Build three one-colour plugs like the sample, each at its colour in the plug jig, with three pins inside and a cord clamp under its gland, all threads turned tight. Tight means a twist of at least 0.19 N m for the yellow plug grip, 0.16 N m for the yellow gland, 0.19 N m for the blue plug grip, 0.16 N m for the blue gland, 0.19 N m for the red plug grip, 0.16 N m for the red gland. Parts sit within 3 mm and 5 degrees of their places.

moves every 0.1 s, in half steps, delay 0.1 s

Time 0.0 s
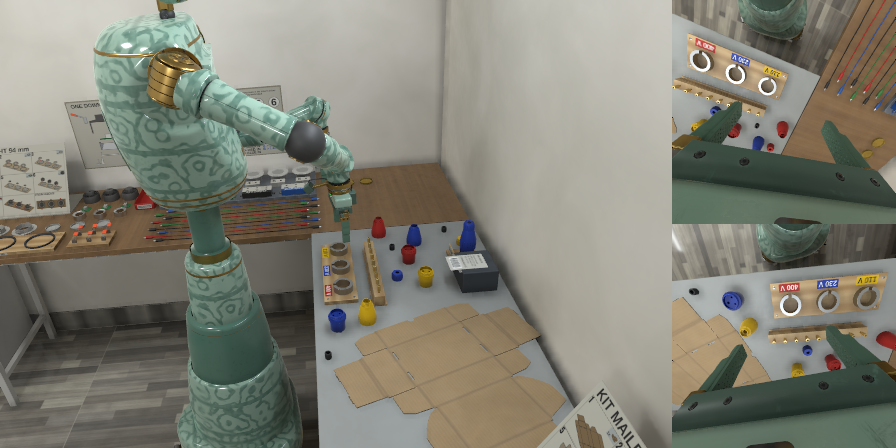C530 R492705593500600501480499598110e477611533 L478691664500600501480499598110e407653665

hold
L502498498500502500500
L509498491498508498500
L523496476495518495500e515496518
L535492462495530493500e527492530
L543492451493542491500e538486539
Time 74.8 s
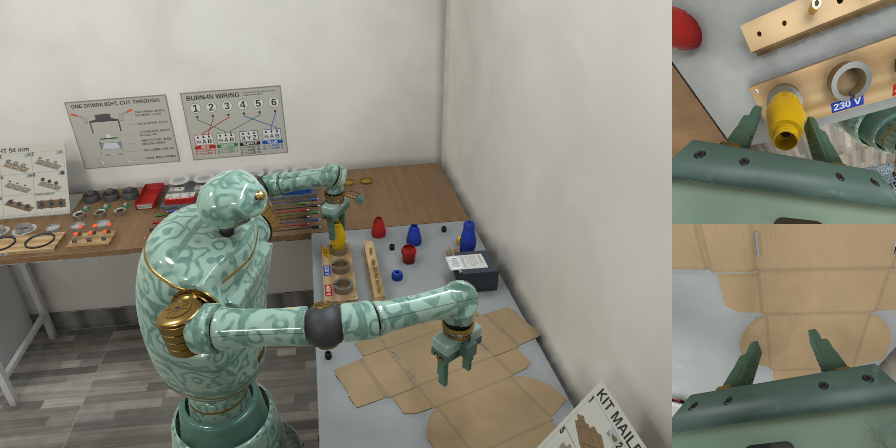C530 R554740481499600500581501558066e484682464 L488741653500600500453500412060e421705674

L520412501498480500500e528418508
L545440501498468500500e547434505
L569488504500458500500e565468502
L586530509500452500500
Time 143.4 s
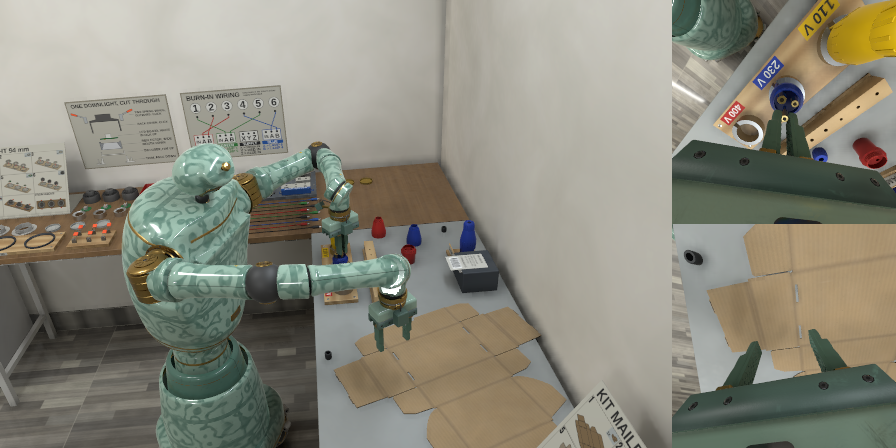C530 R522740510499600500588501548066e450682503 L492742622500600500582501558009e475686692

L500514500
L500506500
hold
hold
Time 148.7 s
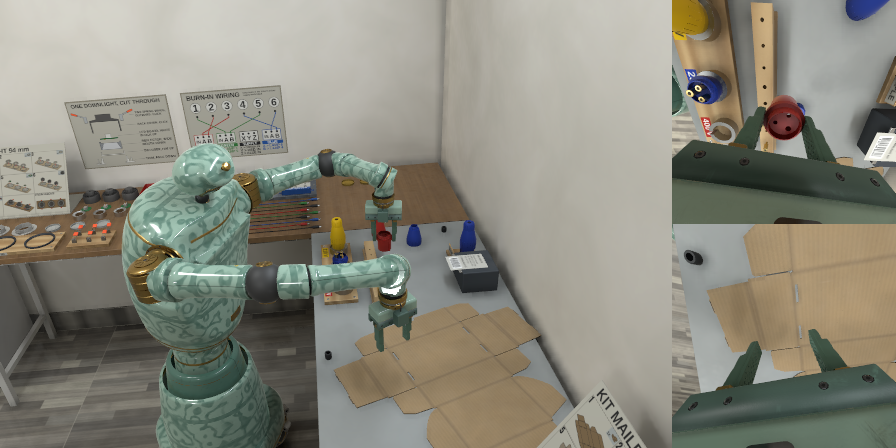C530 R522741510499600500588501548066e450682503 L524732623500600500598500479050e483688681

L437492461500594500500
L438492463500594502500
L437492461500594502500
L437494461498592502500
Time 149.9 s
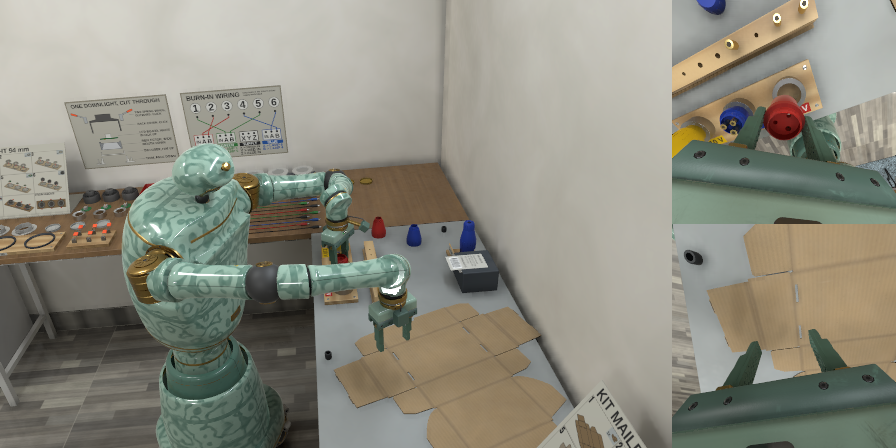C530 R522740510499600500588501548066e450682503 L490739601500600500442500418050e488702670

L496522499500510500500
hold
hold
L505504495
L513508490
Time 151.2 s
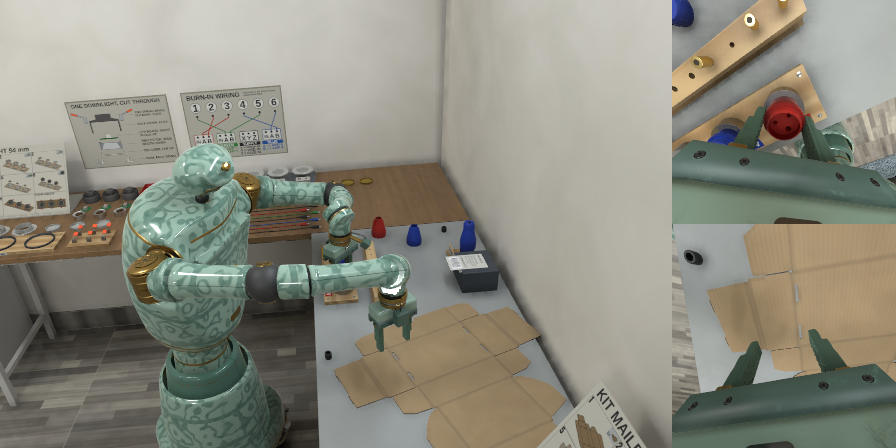C530 R522740510499600500588501548066e450682503 L491749598500600500436500423050e487712668

L498512500
hold
hold
hold
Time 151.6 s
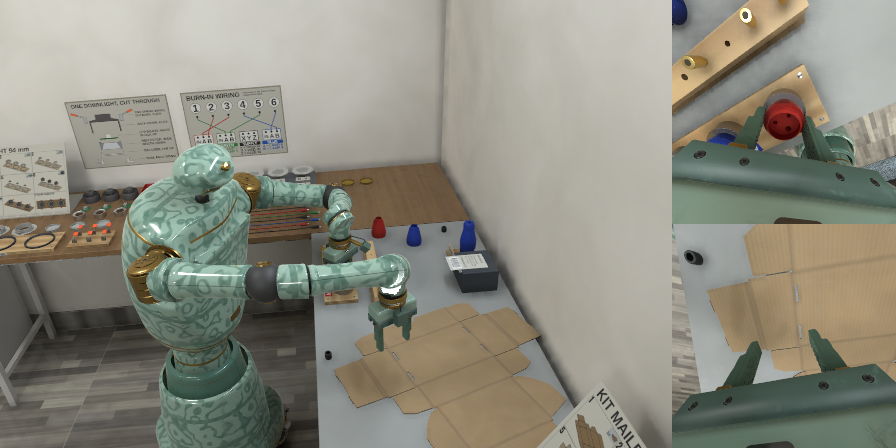C530 R522740510499600500588500548066e450682503 L491751598500600500436500423050e486714668

L500502500500500500510
hold
hold
L498498500
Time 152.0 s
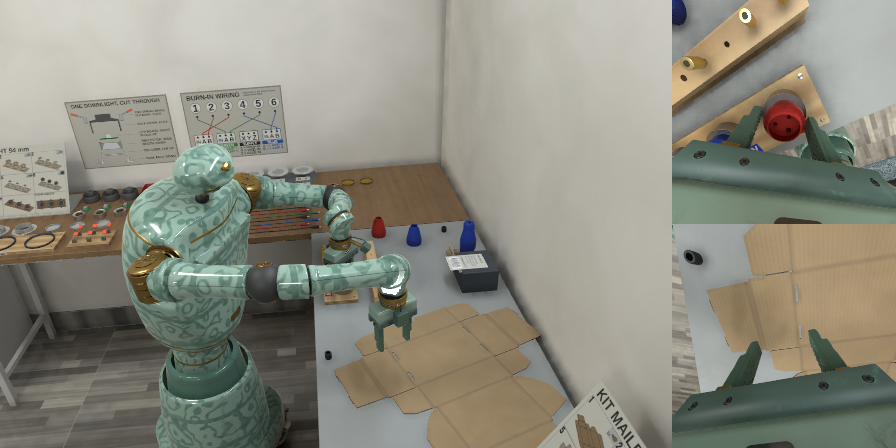C530 R522741510499600500588501548066e450682503 L492752598500600500436500423060e486714668

L498480500
L498446500
L514426498500498500500
L538432494500496500500
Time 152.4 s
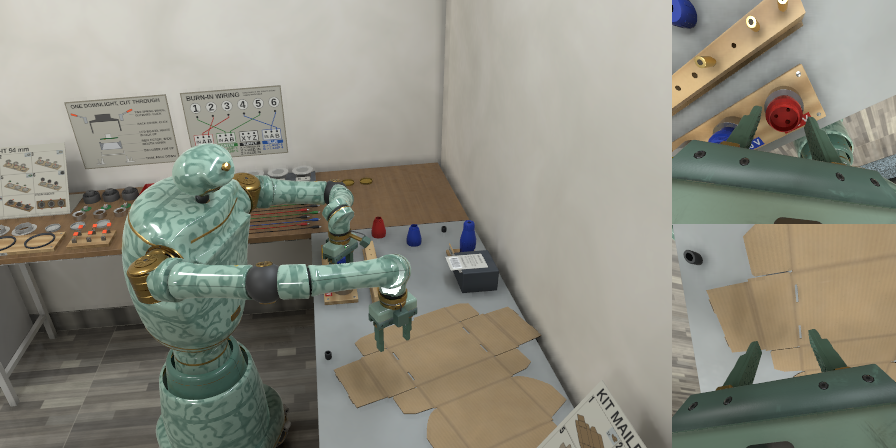C530 R522740510499600500588501548066e450682503 L492745598500600500436500423060e487710668

L573458487500494500500
L608488479500492500500e511504456
L612518477500492500500e508530448
L584548483500494500500
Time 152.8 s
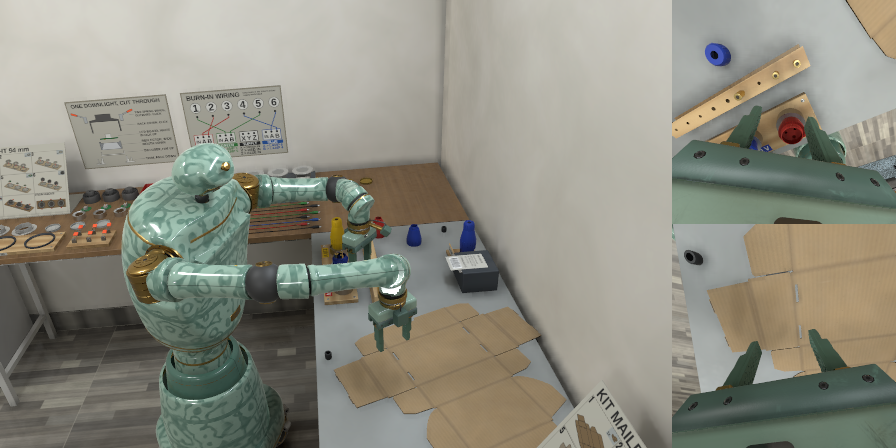C530 R522740510499600500588501548066e450682503 L509738595499600500440500420060e490704662

L549558492500496498500
L518550499
L502534500
hold
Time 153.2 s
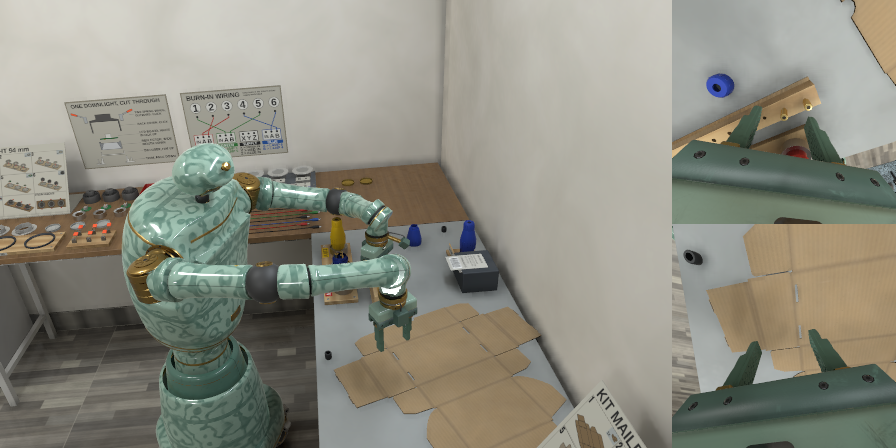C530 R522740510499600500588501548066e450682503 L518748594499600500442500419060e490713656

hold
hold
L498500500
hold
hold
L498500500
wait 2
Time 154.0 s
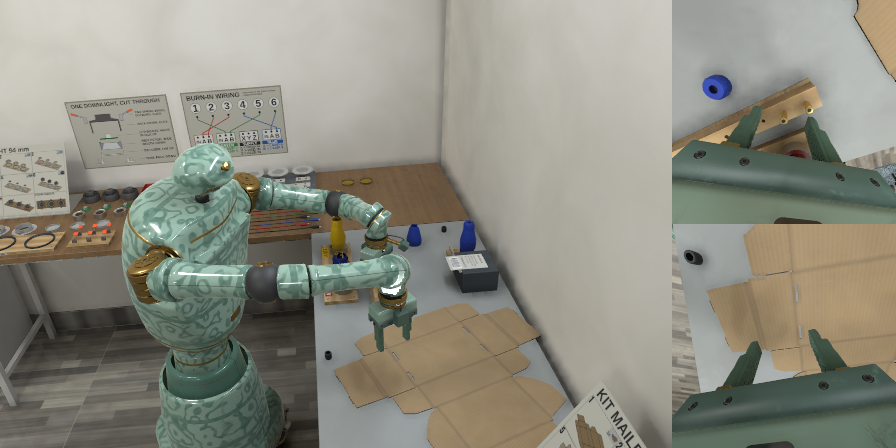C530 R522740510499600500588501548066e450682503 L518750593500600500442500419060e489714656

hold
L498500500500500500460
L498500500500500500460
L498498500500500500460
L498498500500500500480
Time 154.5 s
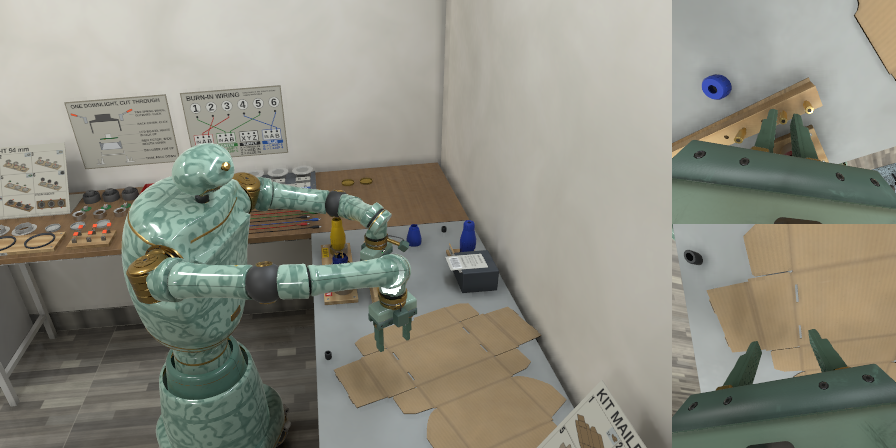C530 R522740510499600500588501548066e450682503 L518750593500600500442500419018e489715656

hold
hold
L498488500
L500472500
L498448500
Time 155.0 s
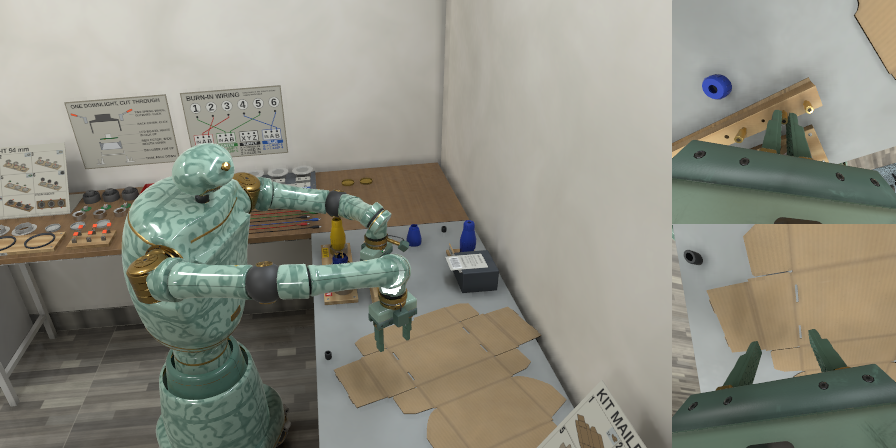C530 R522741510499600500588501548066e450682503 L518749593500600500442500419009e489714656

L498428500
L490422502500492500500
L475424508500478500500
L448438516500466500500
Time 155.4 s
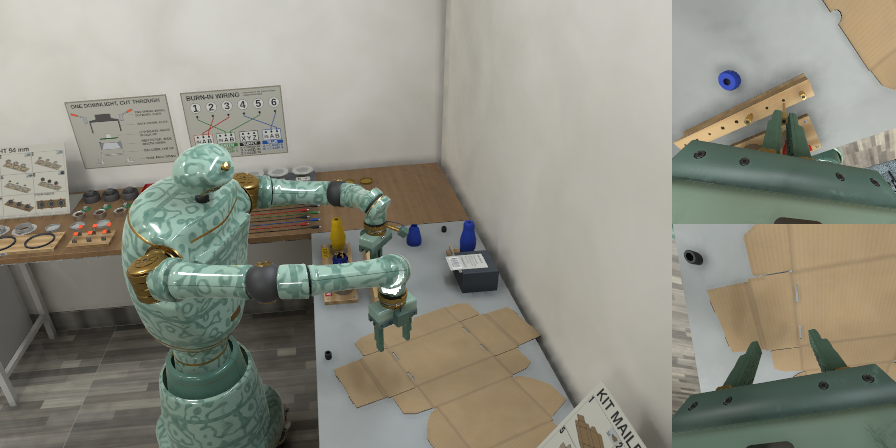C530 R522740510499600500588501548066e450682503 L517736593500600500444500417009e491704657

L423456524500458502500
L411478526502456502500
L411496526502458502500e488478540
L428514521500464502500
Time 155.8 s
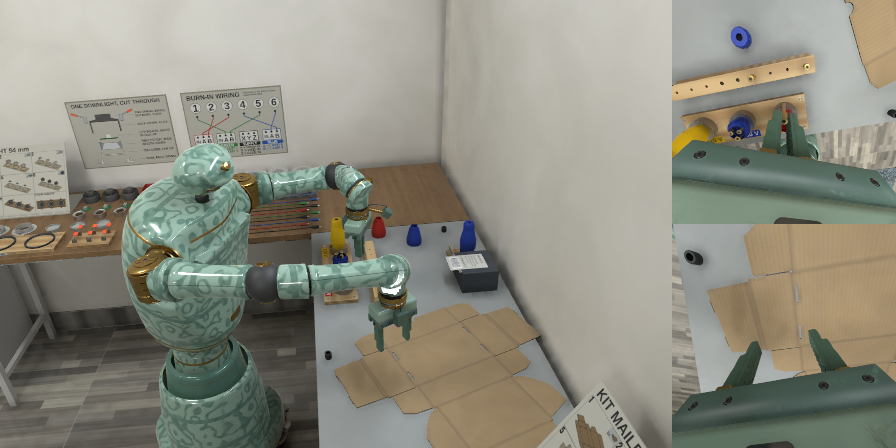C530 R522740510499600500588501548066e450682503 L503727597501600500469500405009e490692665

L455532513500474502500
L477532508500484502500
L490518502
hold
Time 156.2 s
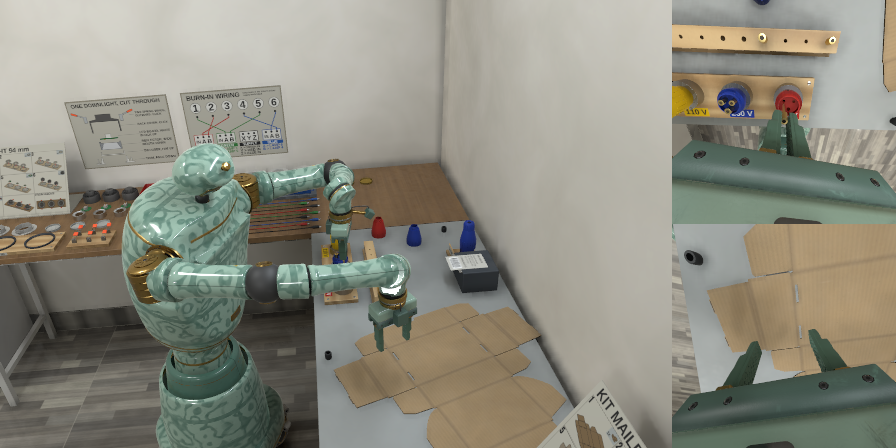C530 R522740510499600500588501548066e450682503 L493732600500600500488500401009e488693670

hold
hold
L498508500
L496518499
L496522501
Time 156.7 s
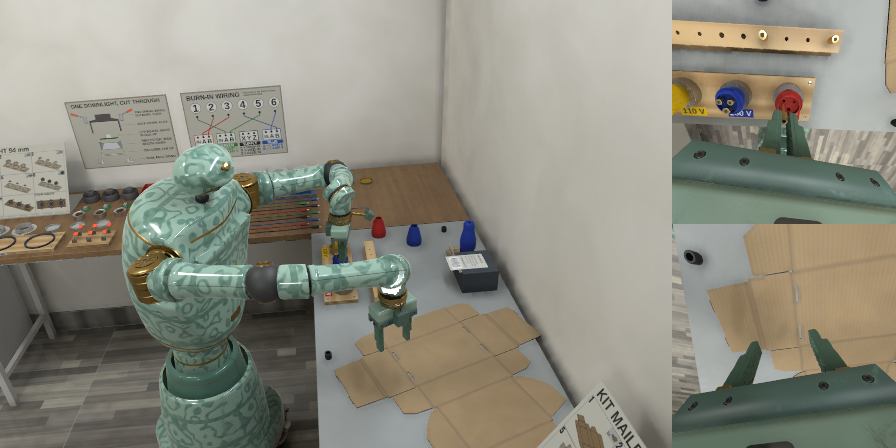C530 R522740510499600500588501548066e450682503 L493733600500600500488500401009e488694670

L498520500
hold
L498502500
hold
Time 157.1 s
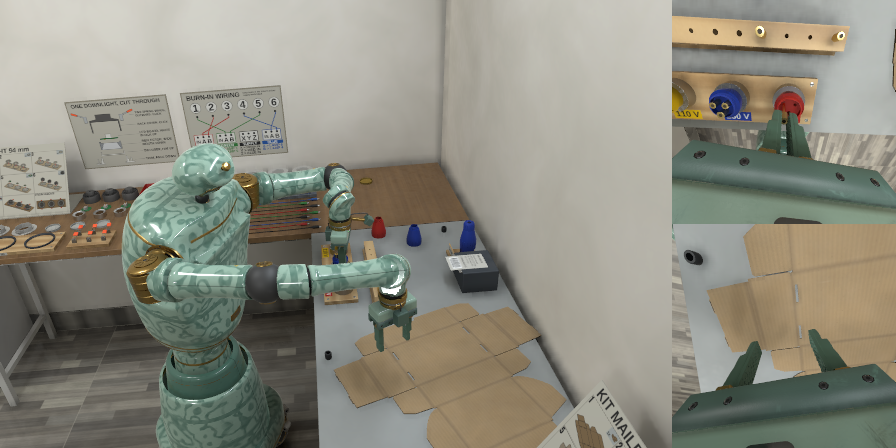C530 R522740510499600500588501548066e450682503 L492737600500600500488500401009e488697671

hold
L498514500
L498530500
L500536500
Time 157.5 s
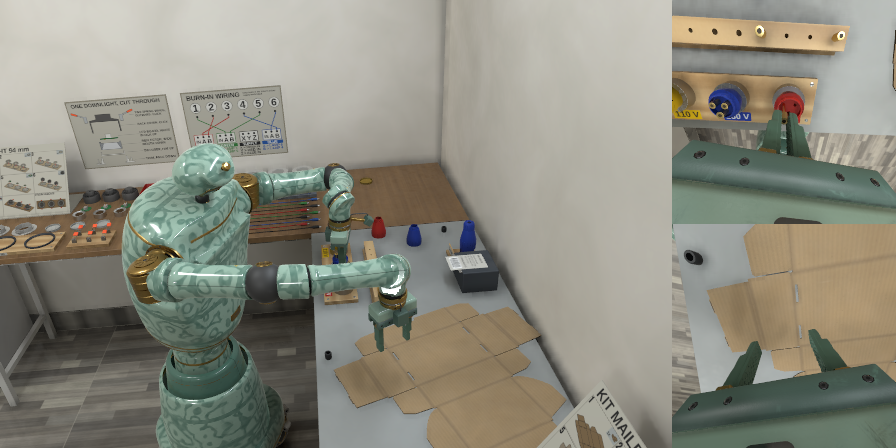C530 R522740510499600500588501548066e450682503 L492738600500600500488500401009e488698671

L500534500
L498526500
L498516500
hold
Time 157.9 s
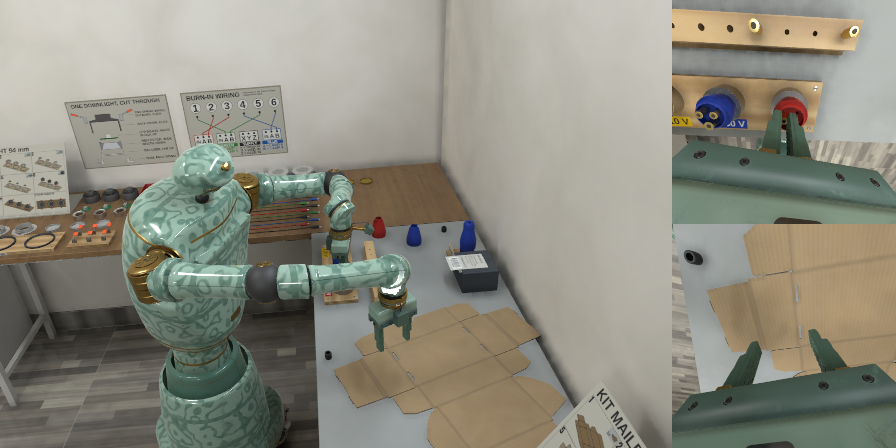C530 R522740510499600500588501548066e450682503 L492745600500600500488500401009e487703671

hold
hold
L498504500500500502512
hold
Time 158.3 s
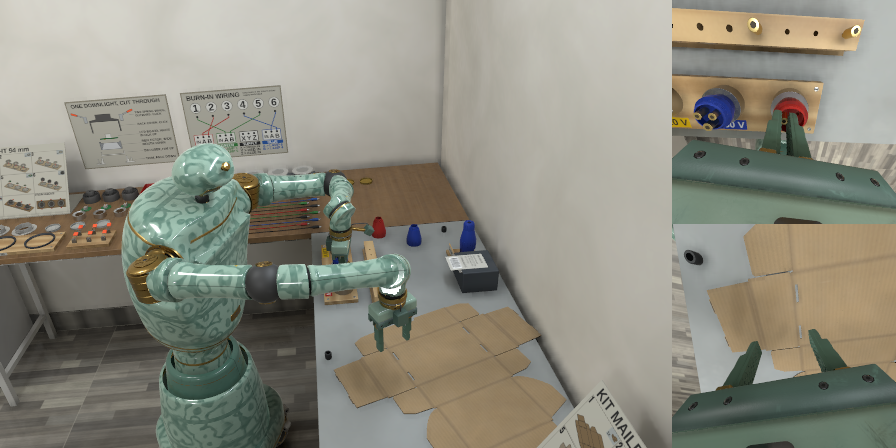C530 R522740510499600500588501548066e450682503 L492746600500600500488500401009e487703671

hold
hold
L500490502
L505464503500496500500
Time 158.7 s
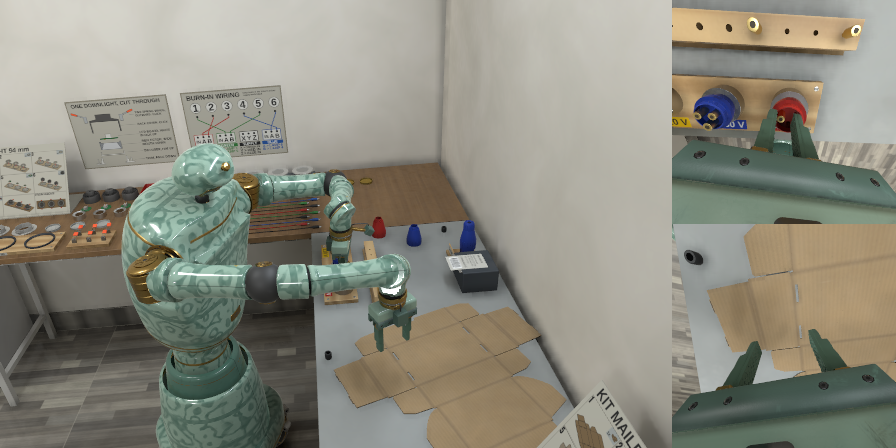C530 R522740510499600500588501548066e450682503 L492746600500600501488500401021e487703671

L524448511500490498500
L550454523500484500500
L576478533500478500500
L595502540500474500500
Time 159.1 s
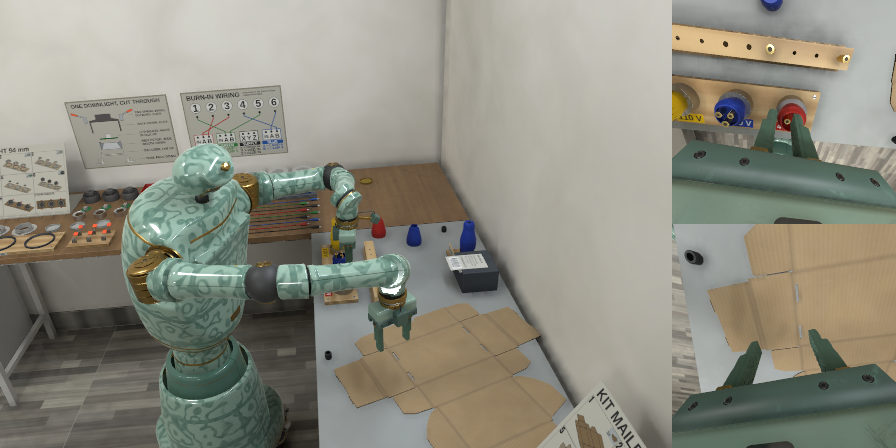C530 R522740510500600500588500548066e450682503 L500737604499600500497500400021e487697672

L585528538500476500500
L559548527500480498500
L533554515500486498500
L513548506
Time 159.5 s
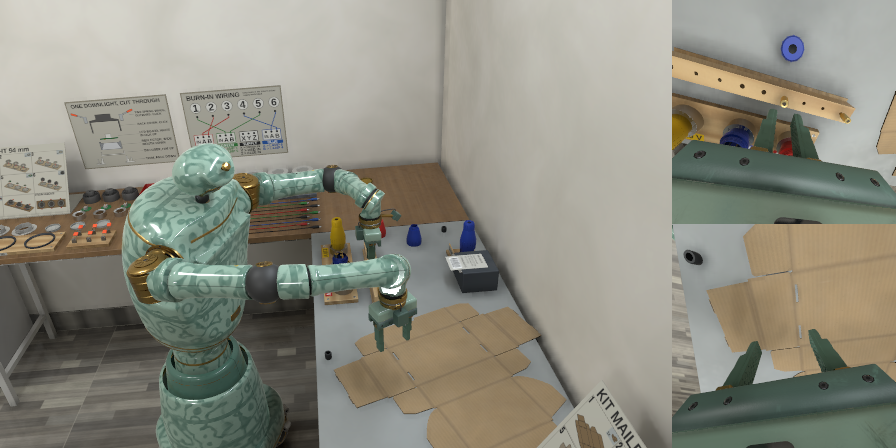C530 R522740510499600500588501548066e450682502 L515744610499600500513500401021e486700675

L500534500
hold
hold
hold
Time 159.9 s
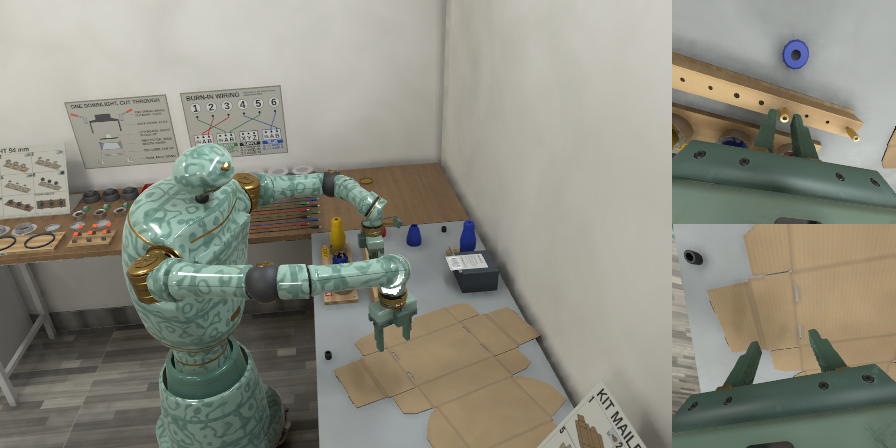C530 R522740510499600500588501548066e450682503 L516750611500600500515500401021e485705675

hold
L500500500500500500479
hold
hold
hold
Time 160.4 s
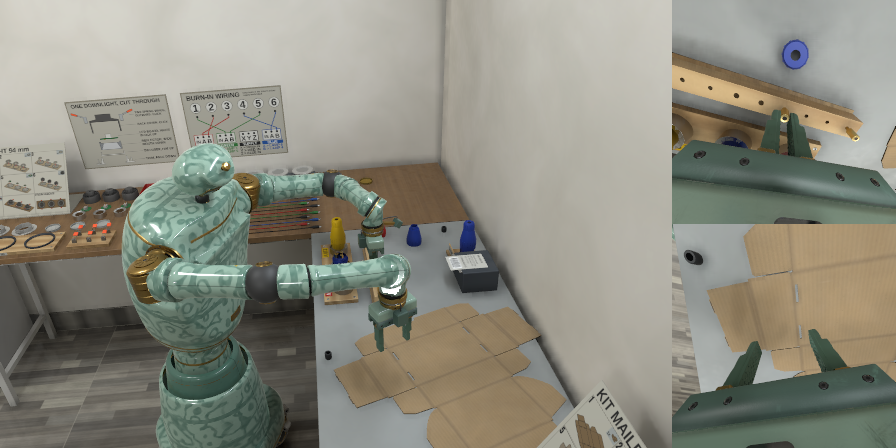C530 R522740510499600500588501548066e450682503 L516750611500600500515500401011e485705675

L498496500
L498482500
L498462500
L500438500
L496422499500498500500
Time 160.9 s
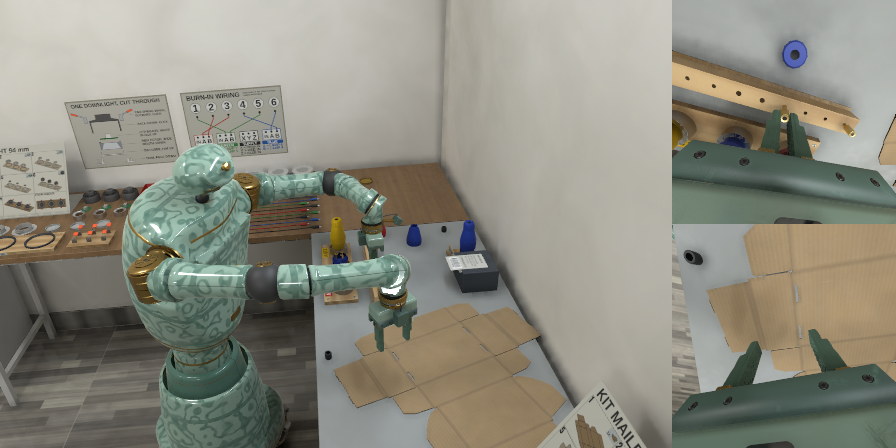C530 R522741510499600500588501548066e450682503 L516746611500600500515500401011e486702675

L478416491500490500500
L455418481500480500500
L424436465502472500500
L400456455502468502500
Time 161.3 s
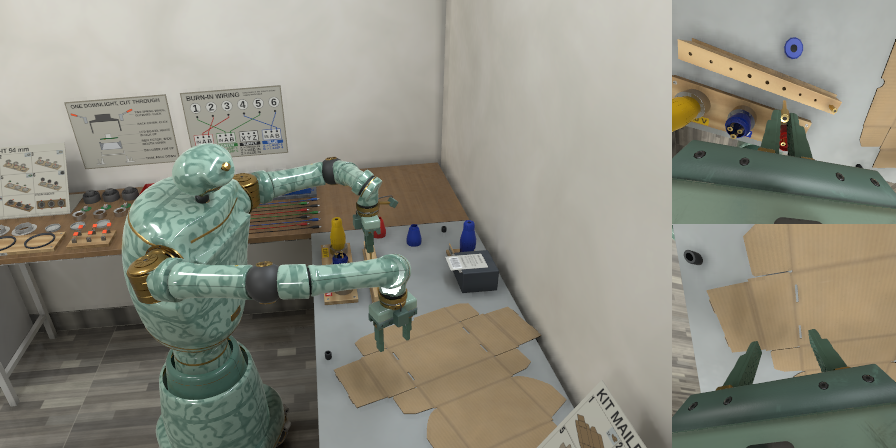C530 R522740510499600500588501548066e450682503 L512730609500600499522499402011e487691674

L398486453500468502500
L409510459500472502500
L437534473500478502500e509514480
L465548485498486502500e506532489
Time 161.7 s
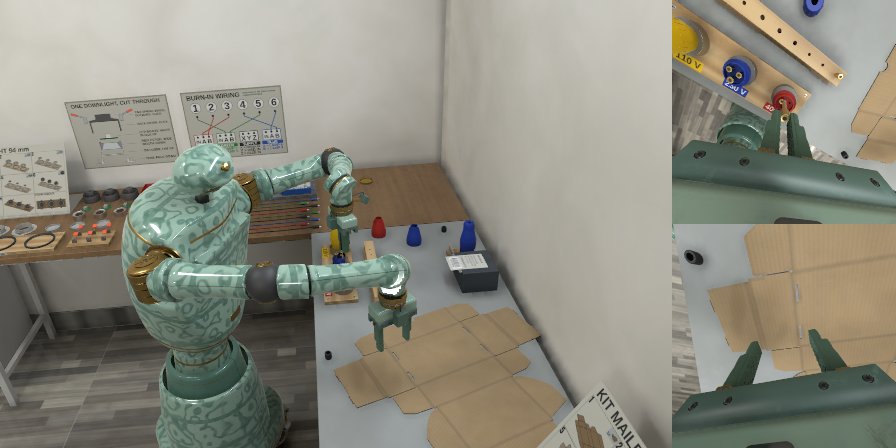C530 R522740510499600500588501548066e450682503 L492725599501600500543500410011e488683670

L485536494498492502500
hold
L498500500
hold
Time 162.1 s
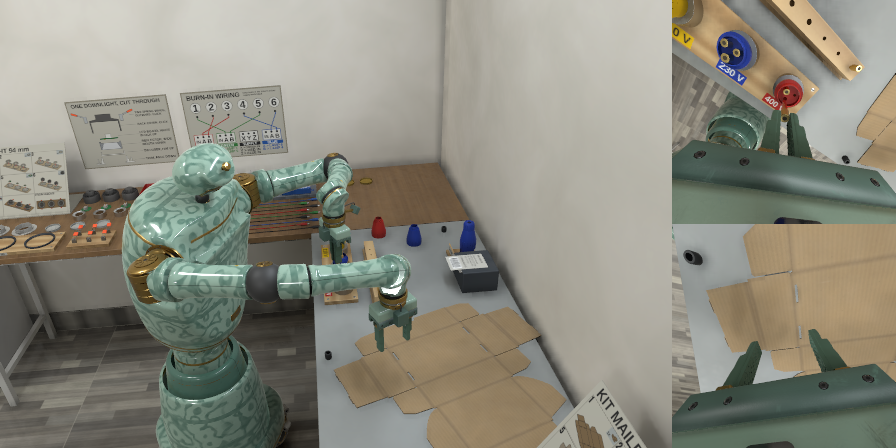C530 R522741510499600500588501548066e450682503 L488732597500600500549500413011e489687669

L500500500
L500508498
L498518498
L498522498
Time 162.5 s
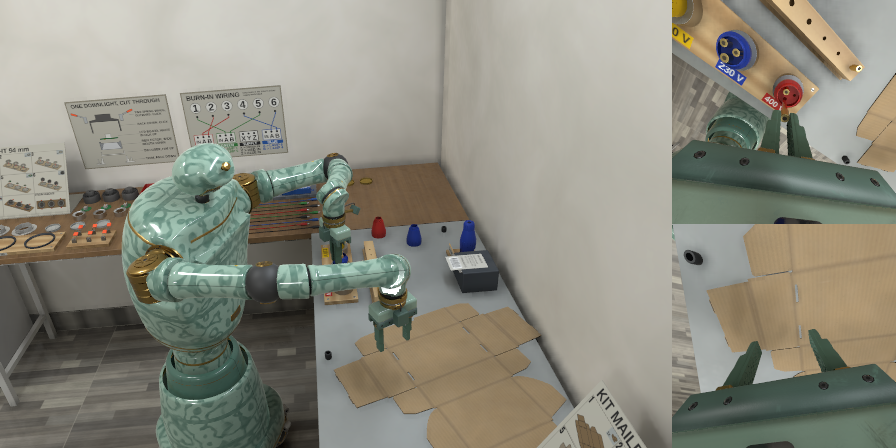C530 R522740510499600500588501548066e450682503 L488733597499600500549500413011e489687669

L498518500
L500510500
hold
hold
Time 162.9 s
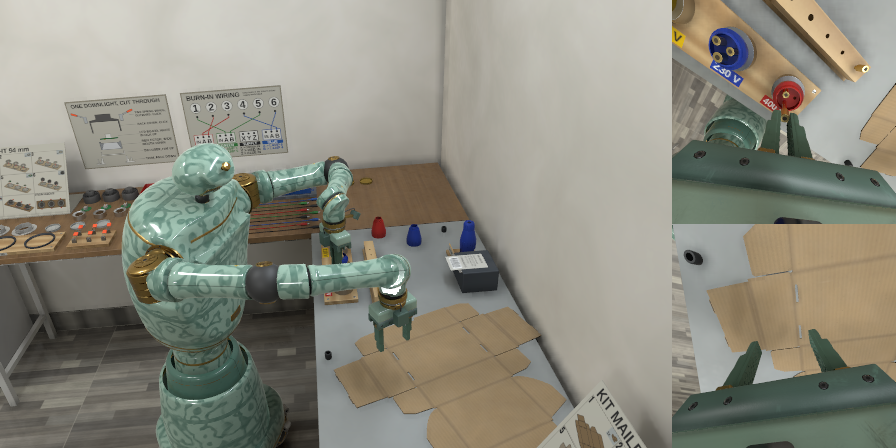C530 R522740510499600500588501548066e450682503 L488737597500600500549500413011e489690669

L498498500
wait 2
L498514500
L498530500
L498536500
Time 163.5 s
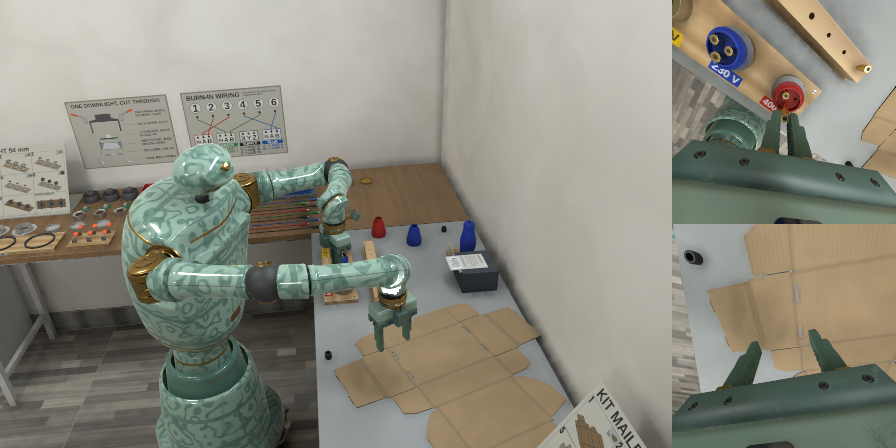C530 R522740510499600500588501548066e450682503 L488739597500600500549500413011e489691669

L500534500
L498526500
L498514500
L498506500
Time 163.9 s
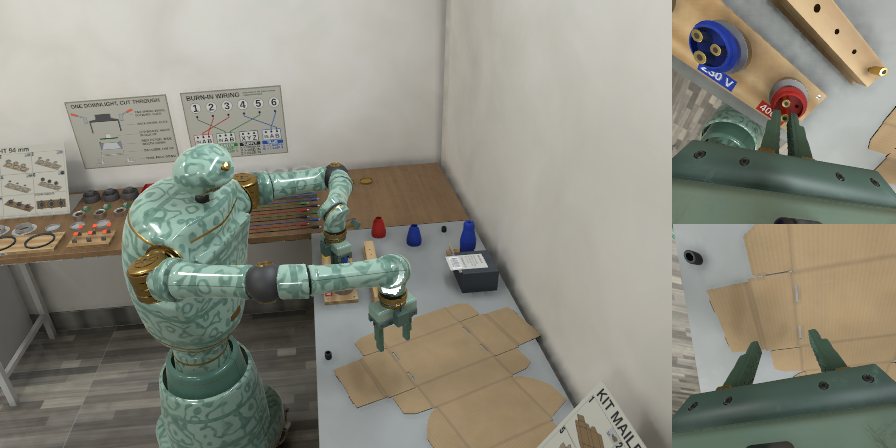C530 R522740510499600500588501548066e450682503 L488745597500600500549500413011e489696669

hold
hold
L500500500500500500510
hold
hold
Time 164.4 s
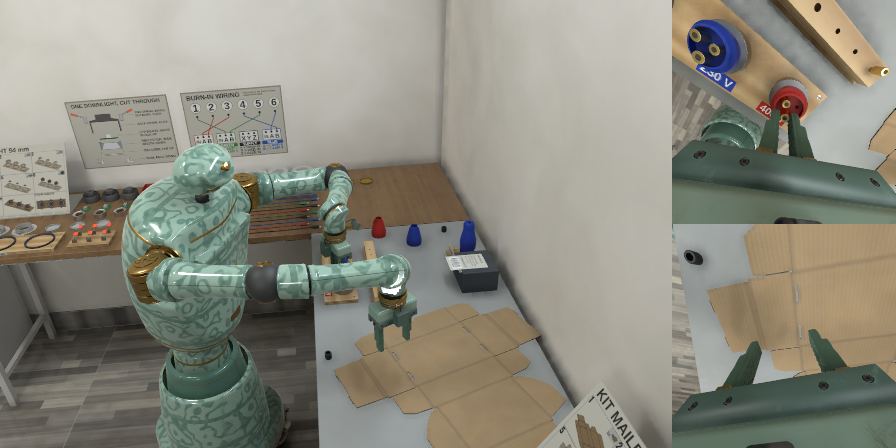C530 R522740510499600500588501548066e450682503 L488746597500600500549500413021e489696669

hold
L498496500
L502476500500504500500
L510456497500510500500
L534454487500522500500
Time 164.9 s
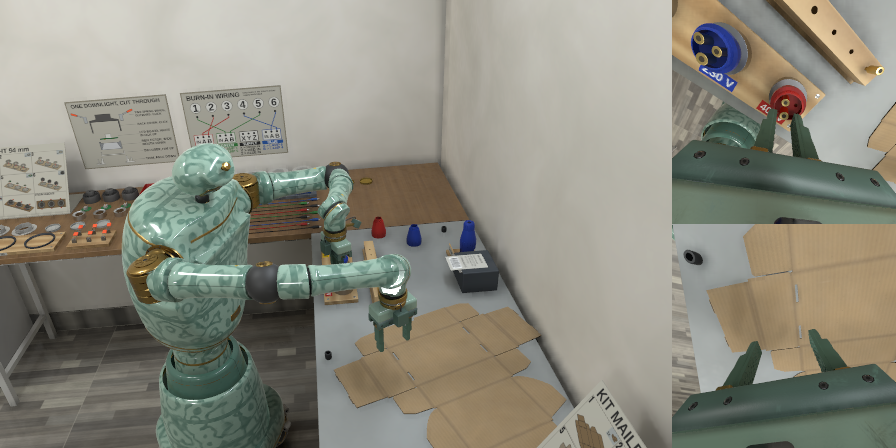C530 R522741510499600500588501548066e450682503 L488743597500600500547500412021e489695669

L559466475500534500500
L580484466500542500500
L589500462500546500500
L592512464500548498500
